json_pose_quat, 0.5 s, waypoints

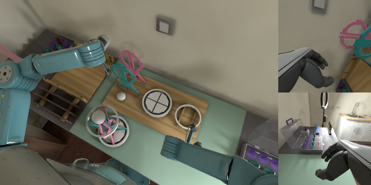R 349 -379 230, 50 -24 -83, -52 -85 -7, 36, tips 15 21 124, 21 72 126, 4 73 125. L 594 174 398, 12 63 -77, -99 15 -4, 36, tips 15 -21 124, 21 -72 126, 4 -73 125. Base. Camera 225 -183 936, 38 19 -91, 32 -95 -7
{"right": {"position": [0.349, -0.379, 0.230], "rotation": [0.044, 0.918, -0.270, 0.287], "gripper": 0.036, "thumb": [0.015, 0.021, 0.124], "index": [0.021, 0.072, 0.126], "middle": [0.004, 0.073, 0.125]}, "left": {"position": [0.594, 0.174, 0.398], "rotation": [0.268, -0.619, 0.708, 0.209], "gripper": 0.036, "thumb": [0.015, -0.021, 0.124], "index": [0.021, -0.072, 0.126], "middle": [0.004, -0.073, 0.125]}, "base": [0.000, 0.000, 0.000]}

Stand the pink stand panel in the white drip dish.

{"right": {"position": [0.348, -0.379, 0.230], "thumb": [0.015, 0.022, 0.124], "middle": [0.004, 0.073, 0.126]}, "left": {"position": [0.617, 0.185, 0.382], "rotation": [0.303, -0.603, 0.691, 0.259], "thumb": [0.015, -0.022, 0.124]}}
